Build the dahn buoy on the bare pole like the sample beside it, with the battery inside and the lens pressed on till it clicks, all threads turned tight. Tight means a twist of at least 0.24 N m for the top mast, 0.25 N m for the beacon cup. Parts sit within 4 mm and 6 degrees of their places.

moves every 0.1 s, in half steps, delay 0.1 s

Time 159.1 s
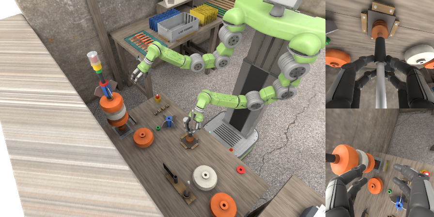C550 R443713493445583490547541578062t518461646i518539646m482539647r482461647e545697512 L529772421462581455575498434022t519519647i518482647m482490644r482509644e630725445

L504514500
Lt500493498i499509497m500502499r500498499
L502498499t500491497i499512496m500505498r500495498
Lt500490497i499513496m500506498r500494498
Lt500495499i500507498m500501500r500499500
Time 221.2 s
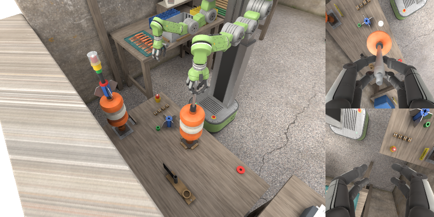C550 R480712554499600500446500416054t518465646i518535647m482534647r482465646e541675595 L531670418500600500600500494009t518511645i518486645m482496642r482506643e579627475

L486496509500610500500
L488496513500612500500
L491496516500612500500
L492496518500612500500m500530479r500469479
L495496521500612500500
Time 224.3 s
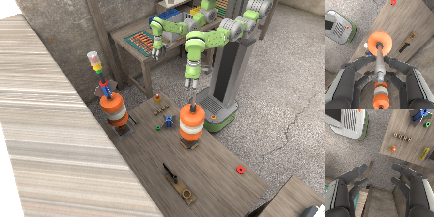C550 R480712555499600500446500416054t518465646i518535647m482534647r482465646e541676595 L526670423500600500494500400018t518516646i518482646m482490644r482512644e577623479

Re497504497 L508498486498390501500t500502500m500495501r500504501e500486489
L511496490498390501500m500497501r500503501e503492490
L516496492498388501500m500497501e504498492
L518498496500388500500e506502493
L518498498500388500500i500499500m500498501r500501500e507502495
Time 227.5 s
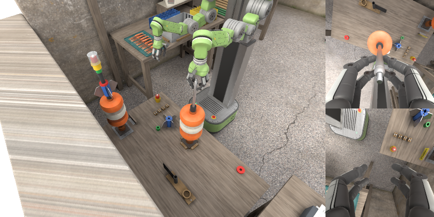C550 R480712555499600500446500416054t518465646i518535647m482534647r482465646e541675595 L533669427500600501416500554010t519512646i518486646m482495643r482506643e583627483

L503498501498512501500t499474483i500540472m500530478r500470478
L508496497500548500500t499474485i500539475m500530481r500471481
L512496493500588500500m500529482e497516486
Re497500497 L511496490500608500500t500473484i500541473m500531479r500469479e496522484
L510496488500610500500t500473485i500540474e496510484
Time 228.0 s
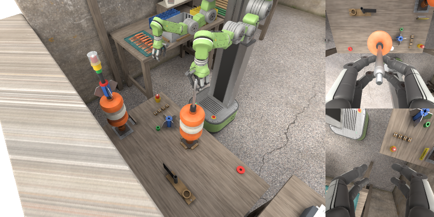C550 R480712555500600500446500416054t518465646i518535647m482534647r482465646e541676595 L535670425500600500457500590009t518511645i518487646m482496642r482505643e583630481

L506496487500610500500t500474485i500539475m500530480r500470480e496496484
Re497498497 L501496487500612500500t500474486i500538476m500529481r500471481e494494485
L497496486501612502500t500475486i500537477m500528482r500472482e492490484
L495496487501612502500t500476487i500537478m500527483e490490484
L492496490500610500500i500536479m500526483r500473483e489488487
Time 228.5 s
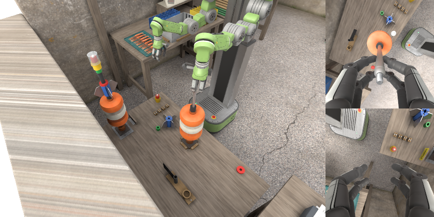C550 R480712555499600500446500416054t518465646i518535647m482534647r482465646e541675595 L535670421500600501547499588009t518512645i518487646m482496643r482506643e583629478

L489496493500612500500i500535480m500526484r500474484e488488490
L486496497500612500500t500477487i500534480m500525484e486488492
L485496499500612500500t500477488m500524485r500475485
L484496504501612502500t500478488i499533481
L486496507501612502500m500523486r500476486
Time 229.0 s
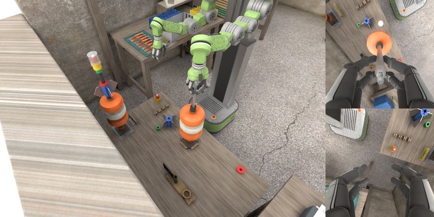C550 R480712554499600500446500416054t518465646i518535647m482534647r482465646e541675595 L531670418501600500600499504009t519512646i518487646m482496643r482506643e579627476

L487496511500610500500t500478489i499532482
L488496513500610500500
L489496517500612500500
L492498520500612500500t500479489i499531483m500522487r500477487
L497498520500610500500
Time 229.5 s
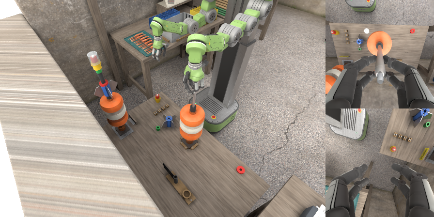C550 R480712555499600500446500416054t518465646i518535647m482534647r482465646e541675595 L527670421500600500545500411009t519512646i518487646m482496643r482506643e576630476

L499496522500610500500t500479490i499530484m500521488r500478488
L504498522500612500500i499530484
Re497502497 L506498521502612499500t499480490i499529484m500520488r500479488e502506510
L510498522502610499500t499481491i499529485m500519489r500480489
L514498520500610500500t499482491i499527486m500518490r500482490
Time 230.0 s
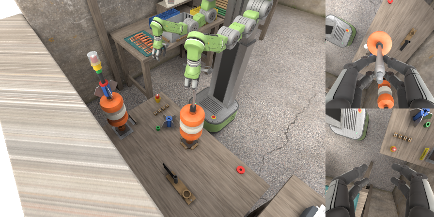C550 R480712555499600500446500416054t518465646i518535647m482534647r482465646e541675595 L527670425500600500455500410009t519512646i518487646m482496643r482506643e576634478

L516498515500612500500t500483492i499526487m500517491
L517498513500610500500t500484492i499525487m500516491r500483491
L517498511500598500500i499525488
L515498507500580500500i499524488m500516492r500484492
L510498505500546500500t500484493i499524488
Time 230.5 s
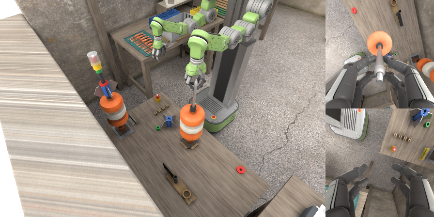C550 R480712555500600500446500416054t518465646i518535647m482534647r482465646e541675595 L530670427499600500400499492010t519512646i518487646m482495643r482506643e580635481

L504498505500516500500
hold
Lt500485493i499523489m500515492r500485492
Lt500489495i499518493m500511495r500489495
Lt500496498i500506498m500504498r500496498
L501498502500490500500t500501500i500499500m500499500r500501500
L494498502500452500500t500501500m500499500r500501500
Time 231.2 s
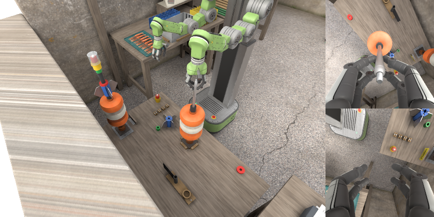C550 R480712555499600500446500416054t518465646i518535647m482534647r482465646e541675595 L531670428499600500400499498011t519513646i518486647m482495644r482507644e580635481

L489498500499412498500t500502500i500499500m500498500r500501500
L488498496500392500500t500502500i500499500m500498500r500502500
L489498493500388500500t500504500i500496499m500494500r500506500
L492498490498388501500m500491501r500508501
L494498489498390501500i500498500m500491502r500508502
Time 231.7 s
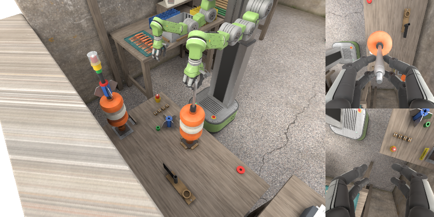C550 R480712555500600500446500416054t518465646i518535647m482534647r482465646e541675595 L527670426500600500437500423019t519517646i518482646m482490644r482511644e578627480

Re497502497 L498498488498390501500e495472491
Re497504497 L501496487498388501500m500496501r500503501e495482487
Re497504497 L506498487500388500500m500498501r500502501e497490486
Re497504497 L508498486500388500500e500492487
L511498490498390501500m500499501e503494490
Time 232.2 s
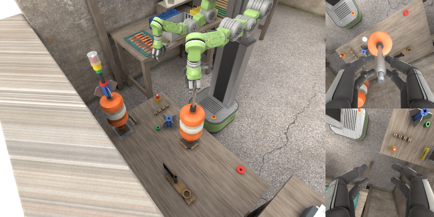C550 R480712555499600500446500416054t518465646i518535647m482534647r482465646e541676595 L526670422501600500525500403021t519518646i518481647m482482646r482518646e578622478

L516498490498388501500e504496494
L517498494498388501500e506498493
L518500498500388500500e507502495
L520500501500388500500e508508497
L520498503500388500500e509512501
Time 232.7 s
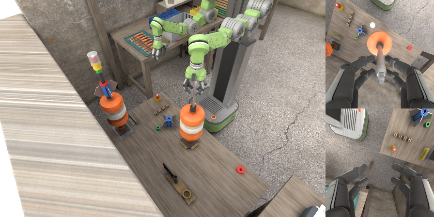C550 R480712555499600500446500416054t518465646i518535647m482534647r482465646e541676595 L530670419500600500596500473021t519518646i518481647m482481647r482519647e579622476

L522498507500388500500e510514503
L519498510500388500500e510512505
Re499492498 L516498515500388500500e509514507
L514498516500388500500e508514510
L513500519500388500500e506512511
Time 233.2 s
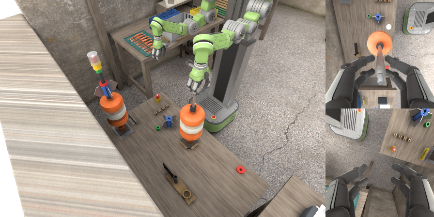C550 R480712555500600500446500416054t518465646i518535647m482534647r482465646e541675595 L534669420500600500565500576021t519518646i518481647m482481647r482519647e583626478

L509500520500388500500e504508511
L503498520500390500500e500504511
L499498522500388500500e497504510
L497498520500386500500e496506508
L495498517500390500500e495500508
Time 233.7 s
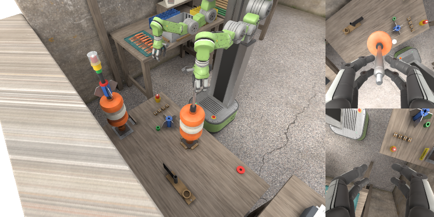C550 R480712555500600500446500416054t518465646i518535647m482534647r482465646e541675595 L535670425499600500466500594021t519518646i518481647m482481647r482519647e584628482

L494498513500402500500e493496505
L494500513500420500500e492496503
L497500510500452500500e494498502
hold
hold
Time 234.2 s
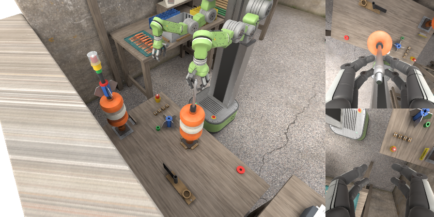C550 R480712555500600500446500416054t518465646i518535647m482534647r482465646e541675595 L533670427500600500414500551021t519518646i518481647m482481647r482519647e583628483

hold
L503498501500502500500t500496500i500505500m500506500r500495500
hold
L503498503500504500500t500496501i500505500m500506500r500495500
Lt499500500i500502499m500502499r500498499
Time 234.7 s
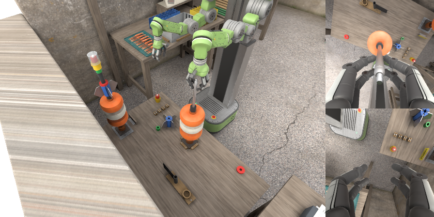C550 R480712555499600500446500416054t518465646i518535647m482534647r482465646e541675595 L533670427500600500415500552014t519515647i518484647m482486647r482514647e583628483

L503498503500504500500t500491495i500515493m500515493r500486493
Lt500480489i500531483m500529483r500471483
L501498504500504500500t500472483i500540473m500536474r500464475
L503496501498512501500t500470481i500543469m500534473r500465474
L508496497498548501500t500470481i500544468m500535473r500465474
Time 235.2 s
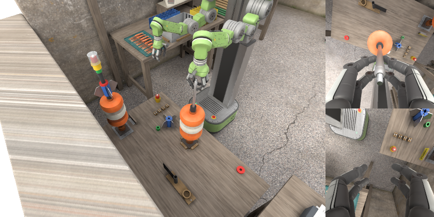C550 R480712555499600500446500416054t518465646i518535647m482534647r482465646e541675595 L534670427500600500418500557009t519512645i518487645m482496642r482505642e583628483

L512496493500588500500t500468480i500545466m500537471r500464472
L511496490500608500500r500464472
L508496486500610500500
L506496487500612500500m500536472e496500484
L501496487500612500500e494494485
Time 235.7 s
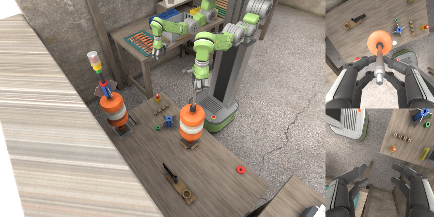C550 R480712554499600500446500416054t518465646i518535647m482534647r482465646e541675595 L536670423500600500497500600009t519512645i518487645m482496642r482505642e583631480

L498496488501612502500t499469481i500544467m500535473r500465474e492492484
L496496489501610502500e490490484
L492496490500610500500e489486487
L489496493500612500500e488486490
L486496497500612500500t500470481i500543468e486488490
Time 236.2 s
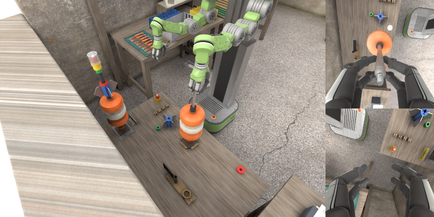C550 R480712554499600500446500416054t518465646i518535647m482534647r482465646e541675595 L534670419500600501585499553009t518512645i518487645m482496642r482505642e581628476

L485496499500612500500e486494490
L486496503500612500500e485500495
Re497498497 L485496506501612502500e485502495
L486496509501612502500
L488494513500610500500
